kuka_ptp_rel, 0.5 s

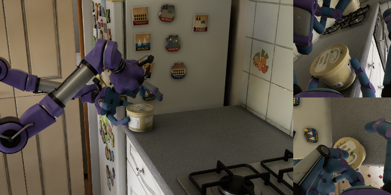R joints 44 12 85 57 -104 -162, 826 -296 1116, 67 21 -71, -67 -22 -71, 0, tips 0 7 167, 77 0 179, 0 -25 113, -77 0 179. L joints 62 -20 12 108 -68 20, 780 -260 1049, 23 -97 -1, -93 -22 31, 195, tips 0 116 177, 139 0 161, -1 -106 178, -41 2 179. Camera 161 -1419 1545, 49 81 -32, 86 -52 0

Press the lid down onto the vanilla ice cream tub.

R: PTP_REL {A1 1.12, A2 8.20, A3 1.60, A4 9.98, A5 -3.86, A6 2.37}
L: PTP_REL {A1 -0.04, A2 0.01, A3 0.07, A4 -0.01, A5 -0.02, A6 0.04}
L: GRIP(185.5)
L: SET_middle({middle_x 2.4, middle_y 2.4, middle_z 0.8})
L: SET_ring({ring_x 1.2, ring_y -2.7, ring_z 0.4})
